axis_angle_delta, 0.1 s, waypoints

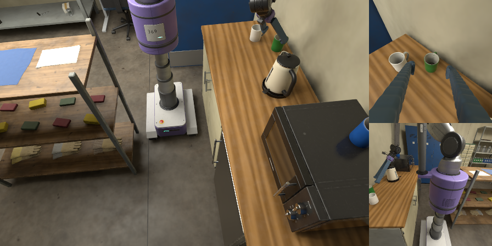R 218 747 1069, -42 50 -75, 80 60 -5, 118. Camera 1406 129 1933, -56 0 -83, 8 100 -5

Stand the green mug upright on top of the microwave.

position: -1.3 2.1 -2.1; rotation: 0.98 -0.18 -0.03 1.2
